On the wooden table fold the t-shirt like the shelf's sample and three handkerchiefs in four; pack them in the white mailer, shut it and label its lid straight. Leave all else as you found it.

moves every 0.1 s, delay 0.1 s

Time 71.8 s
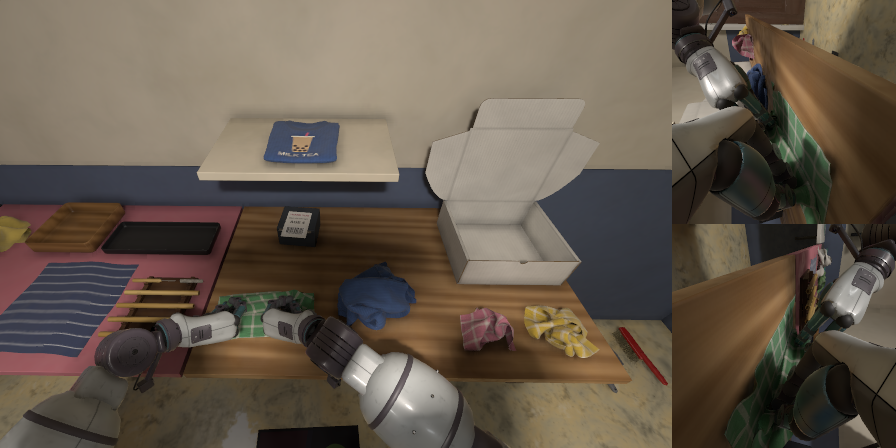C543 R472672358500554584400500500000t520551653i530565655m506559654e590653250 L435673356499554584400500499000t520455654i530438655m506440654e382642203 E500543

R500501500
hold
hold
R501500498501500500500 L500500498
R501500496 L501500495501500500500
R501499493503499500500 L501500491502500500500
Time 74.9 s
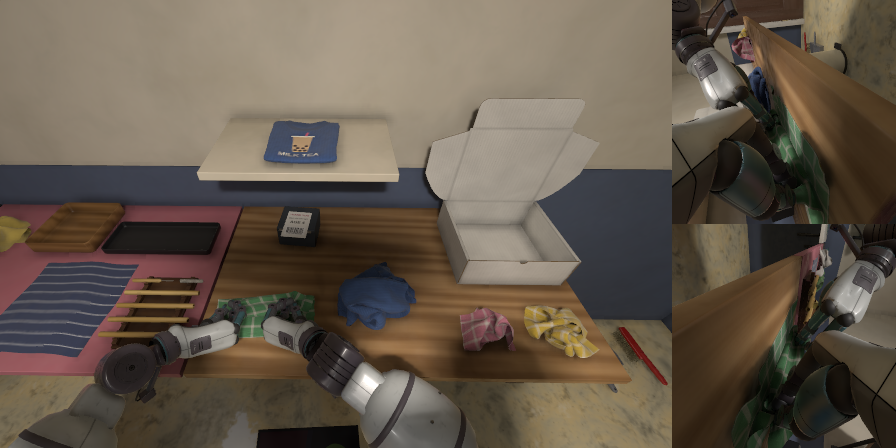C543 R472672355500546589400500500000t520551653i530565655m506559654e590655243 L436672353500545589400500500000t520455654i530438655m506440654e382641197 E500543

hold
hold
R500499501
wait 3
Rt503510497i500491497m500500499 L500499500t502486495i499507497m500500499
R501499500t502495500i500506500m500510501 Lt501501499i500492501m499487501
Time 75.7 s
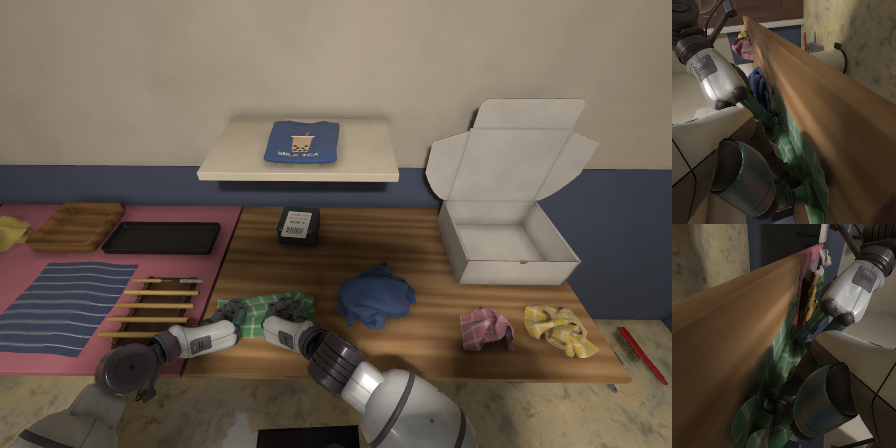C543 R472672356500546589400500500000t520551653i530565655m506559654e590655243 L436672353500545589400500500000t520455654i530438655m506439654e382641198 E500543

R501498500t502479501i500520501m499527501 L499498500t501517500i500477502m500479501
R501498500t501474501i499522499m499530501 L499498500t501522500i500471502m500474502
R501498500t500475500i500524499m500522500 L499497500t501521500i500473499m500483500
R501498500t500487500m501512500 L499498500t500511499m500486499
R501497500 L499498500i500494498m500492499
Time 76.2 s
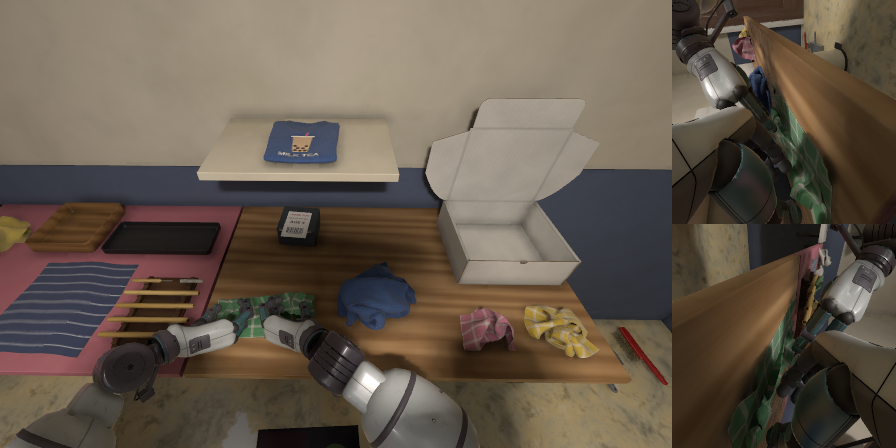C543 R473671356500546589400500500043t521526653i530589655m505589655e590655244 L435671353500545589400500500044t521476654i530410656m506413655e382641198 E500543

R501497500m500503500 L499498500
R501498500 L499497500
R501498500 L499497500
R501497500 L499497500
R501496500 L499497500
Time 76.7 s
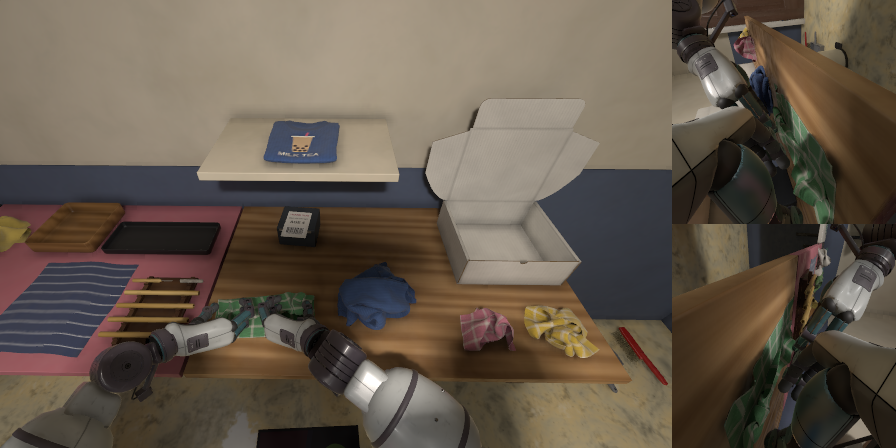C543 R474669356500546589400500500050t522523654i530593655m506593655e591655244 L435670353500545589400500500050t521478653i530407654m506407654e381640198 E500543

R501497500 L499497500
R500497500 L499498500
R500497500 L500498500e502501500
L500498500e502501500
R500499500 Le501500500
